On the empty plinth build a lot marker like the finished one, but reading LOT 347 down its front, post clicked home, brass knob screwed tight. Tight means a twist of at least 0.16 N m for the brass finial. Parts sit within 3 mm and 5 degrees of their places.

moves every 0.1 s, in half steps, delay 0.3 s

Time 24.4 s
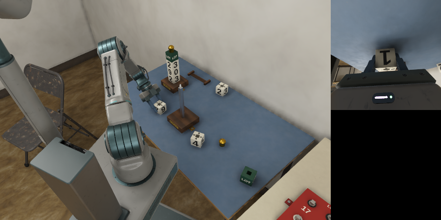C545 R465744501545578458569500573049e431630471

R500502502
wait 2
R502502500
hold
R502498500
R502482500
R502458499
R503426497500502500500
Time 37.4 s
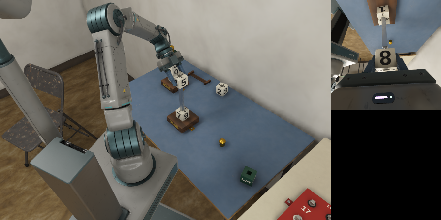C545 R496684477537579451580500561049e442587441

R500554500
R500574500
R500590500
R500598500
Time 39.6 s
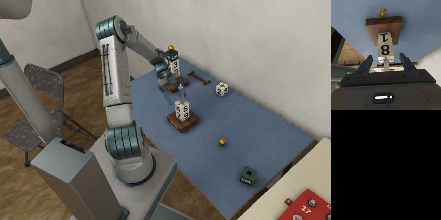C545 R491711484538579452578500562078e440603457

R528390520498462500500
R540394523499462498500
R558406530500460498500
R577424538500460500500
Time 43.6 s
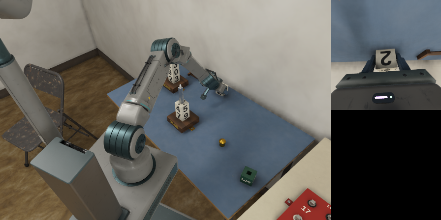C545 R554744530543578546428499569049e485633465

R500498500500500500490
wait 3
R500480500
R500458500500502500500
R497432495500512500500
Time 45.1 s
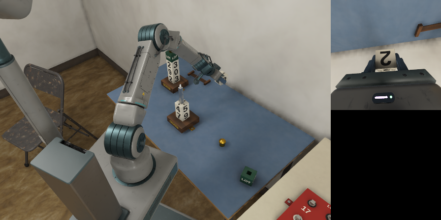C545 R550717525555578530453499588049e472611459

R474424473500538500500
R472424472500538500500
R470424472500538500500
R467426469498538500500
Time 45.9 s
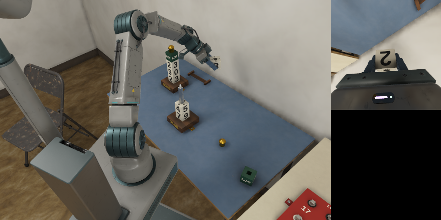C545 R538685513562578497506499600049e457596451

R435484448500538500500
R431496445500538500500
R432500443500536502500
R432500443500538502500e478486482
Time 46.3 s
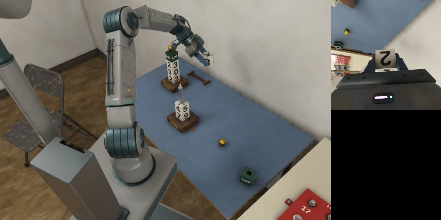C545 R529676505559579483530498595049e451593448

R430502443500538502500e480486482
R430502445498538500500e478486482
R431502447498536500500
R441504456500532500500
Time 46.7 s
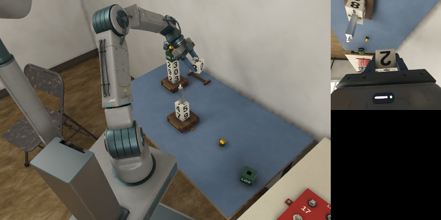C545 R515675493552579468555498584049e445589444

R454508463500526502500
R471508476500516502500
R485508488500510500500
hold
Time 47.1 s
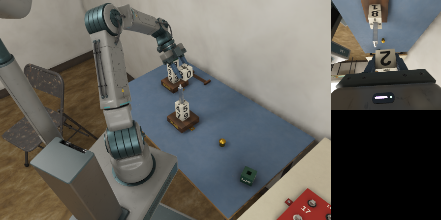C545 R499676481541579455576498565049e440586440

R499504498
hold
R500500500
hold
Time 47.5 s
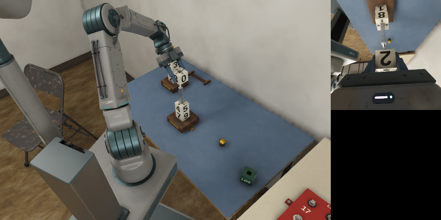C545 R496677478538579452580499560049e439586440

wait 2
R499514498498500500500
R497530495496502499500
R497536495
R499530498498500500500
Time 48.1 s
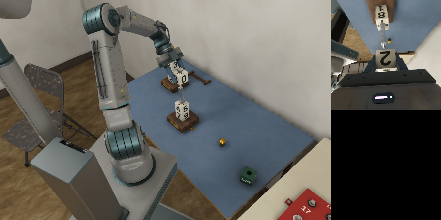C545 R496678478538579452580499560049e439586440

R500524498
R500526500
R500536502
R500550500
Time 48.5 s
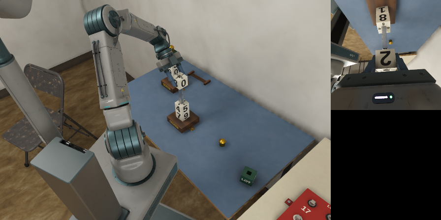C545 R496685477538578450580500560049e438590444

R500568500
R500582500
R500582500
R500572500
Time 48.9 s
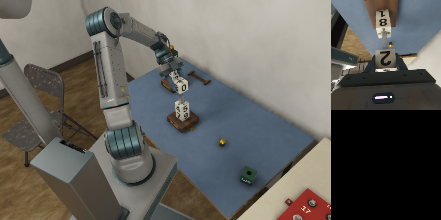C545 R496693478538578450580499560049e438595449

R500546500
R500520500502500500523
R500504500
hold
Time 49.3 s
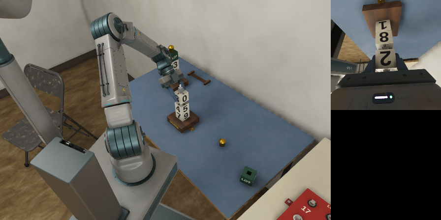C545 R496710478538578450580500560049e438603456

hold
hold
hold
hold
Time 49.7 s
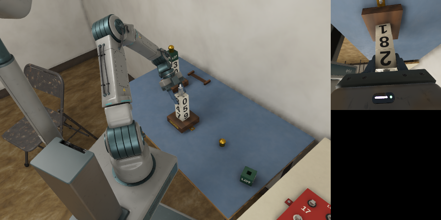C545 R496711478538578450580499560049e438603456

hold
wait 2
R493484511500500500506
R484464523
R472438536
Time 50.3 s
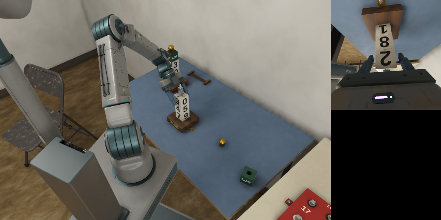C545 R496711478538578450580499560072e438603456

R470420538498504500500
R491408512500512500500
R521408476500520500500
R544412447500524500500
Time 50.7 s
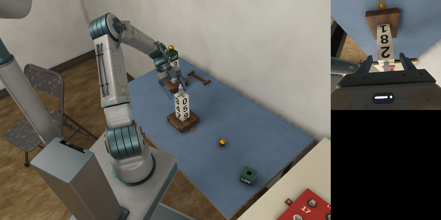C545 R492702483538578450580499560078e437600454

R551422437500526500500
R554430433500526500500
R559434431500524500500
R563442425498524500500
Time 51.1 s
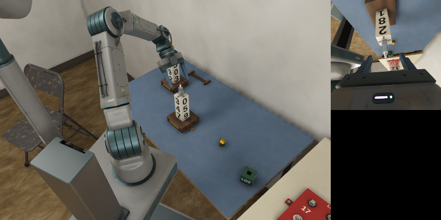C545 R498681476529578445589499546078e441590444

R566452422498524500500
R568464418500524500500
R569474417500524500500
R569486415500524500500
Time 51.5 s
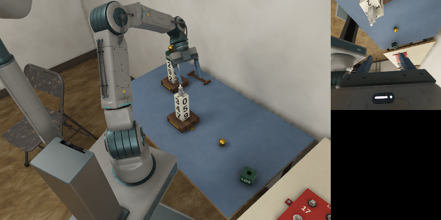C545 R511669461519578441596499529078e448584437

R571494417500524500500
R571500417500524500500
R571508417500524500500
R570524419500524500500
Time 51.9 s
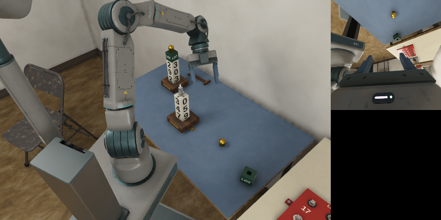C545 R524665445509579439599499514078e454582433

R567540422500524500500
R560556429500524500500e570534518
R554568433500524500500e574540519
R548580440500524500500
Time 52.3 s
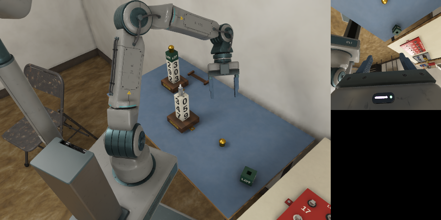C545 R539669428497579438600500496078e465584435

R544586447500522500500
R541590453500522498500
R539592452500524498500
R537596454500524500500
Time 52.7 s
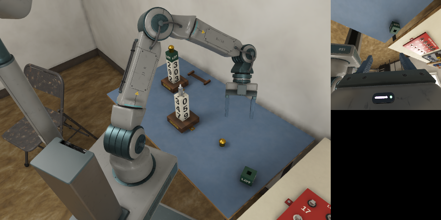C545 R550684415486579440598501478078e480593439

R534598455500524500500
R531598458500524498500
R527596459502522499500
R521582466502520500500
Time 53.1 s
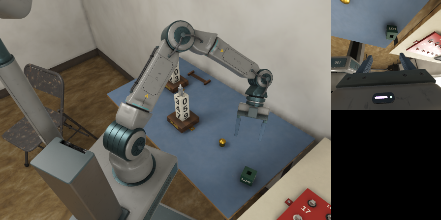C545 R558703405476578443592500461078e497607442

R513566472500516500500
R504544483500510498500
R501526490500506498500
R499510496
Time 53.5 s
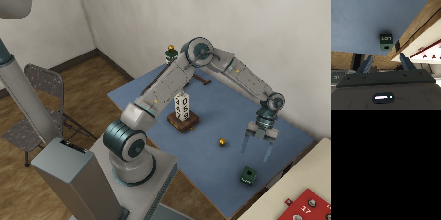C545 R564722397467578448585501447078e512623440

R500504498
hold
R500500500
hold
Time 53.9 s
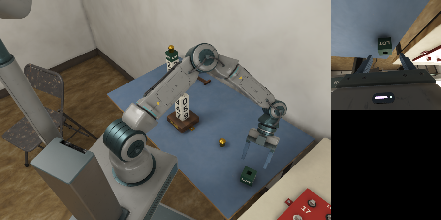C545 R564727395465579449583500444078e516628439

hold
R492524492
R482550481
R476566473
R476568471
R481556477500500498500
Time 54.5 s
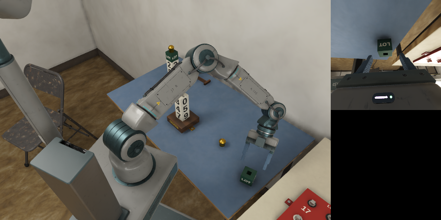C545 R563731394465579449583500444078e516629439

R487536484500500498460
R495516495500500498460
R498504500500500500460e504496493
R500500500500500500490e504494493
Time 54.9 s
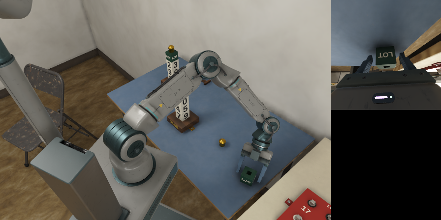C545 R559744389466579449583499444067e520636439

R500500500502500500490e500498498
R500500500500500500490
hold
hold
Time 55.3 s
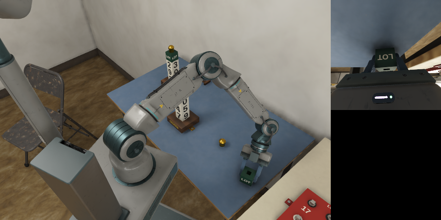C545 R558744388466579449583499444049e520636438

hold
R500480500
R500456502500498500500
R494426509500490500500
R489406518500482500500
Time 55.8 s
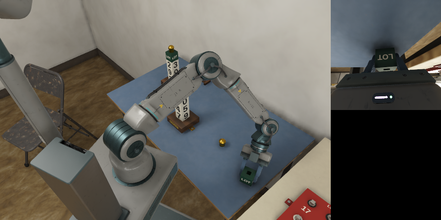C545 R558744388466579449583499444049e520636439

R482398530500478500500
R474402537500476502500e428416515
R471406542498474501500e423418511
R470408544498474500500e417422508
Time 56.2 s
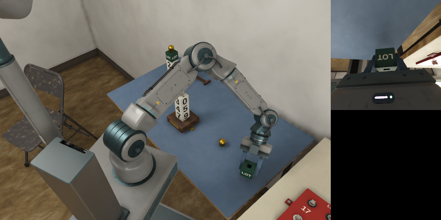C545 R557728391471580447587499451049e510620442

R470408546500474500500
R467410547500474502500
R465412549498474501500
R464416553498472500500
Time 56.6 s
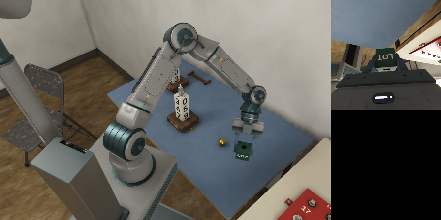C545 R550708400482579442595499469049e492603443

R462418558500472500500
R457422561500474502500
R454434567500474502500
R450446574500474500500
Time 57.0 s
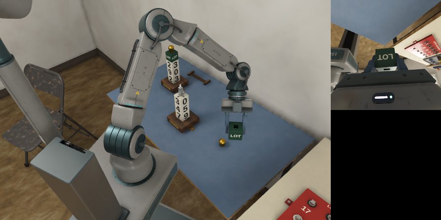C545 R543690411494579439599499489049e474590439

R447464579498474500500
R441482584498474500500
R440496588500474500500
R438500587500474500500
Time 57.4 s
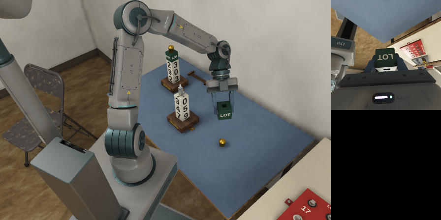C545 R534678423504579439600499506049e462583434

R438500587500474500500
R440500590500474500500
R440500590500474502500
R438502587500472502500
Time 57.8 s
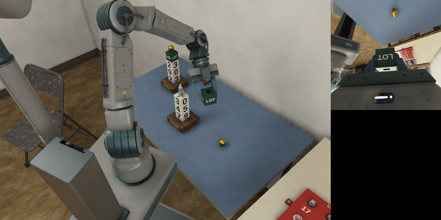C545 R522675441516579440597499525049e452582433

R438502587500472500500
R441502586500474500500
R450504574500478500500
R460506558500482500500
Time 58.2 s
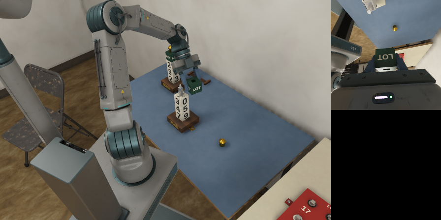C545 R508675459527579445590500544049e444583436

R474508537502488500500
R486508521502494500500
R496506509
hold
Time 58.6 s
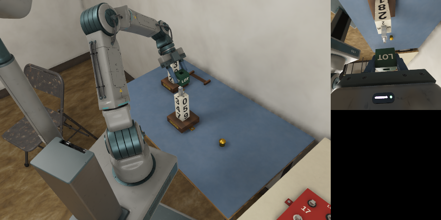C545 R496676476537578450581499559049e437586439

hold
hold
hold
hold
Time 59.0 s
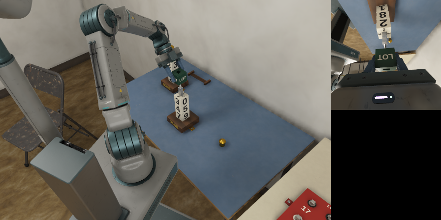C545 R495677478538579451580499560049e437587440

R501514496
R503528495498500501500
R503532497
R502528499
R500526498
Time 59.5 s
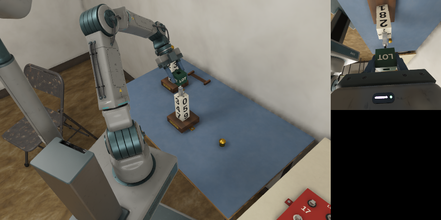C545 R496679477537579451580499560049e437587441

R500526500
R500530500
R500538500
R500548500e505520520
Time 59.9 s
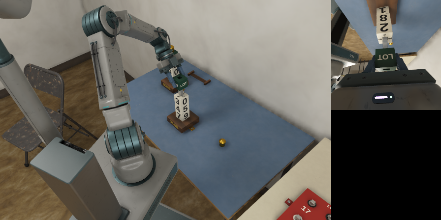C545 R496685477537578450580500560049e437590444

R500552500
R500536500
R500518500500500500523
hold
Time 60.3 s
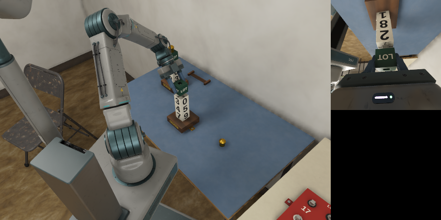C545 R496696477537578450580500560049e437595449

hold
hold
R500500500
hold
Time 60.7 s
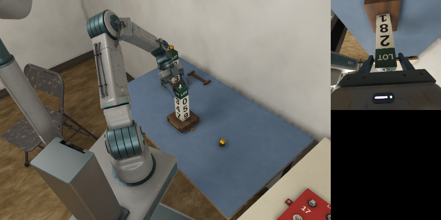C545 R496698477537578450580500560072e437596450

hold
R493482511500500500497
R484464523
R472440538502496500500
R468426543502492500500
R485426527503480503500
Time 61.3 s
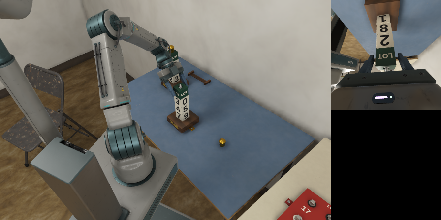C545 R495696479537578450580500560069e437596450

R510434502507470506500
R527444482508464508500
R536452472506462508500
R540460467506460510500
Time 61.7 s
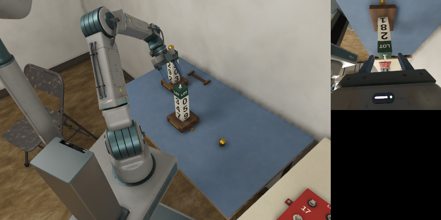C545 R491682485541580456573500568069e435591444

R542462463506460510500
R543466460504462509500
R543472460504462509500
R543480460504462509500
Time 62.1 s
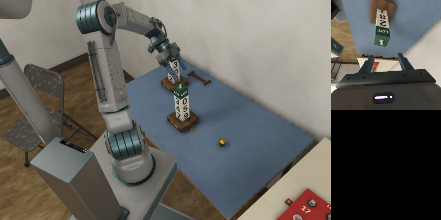C545 R498672479545585473551500586069e440579428

R546486456504462509500
R547492454501462511500
R547496454501462511500
R545500454501464511500
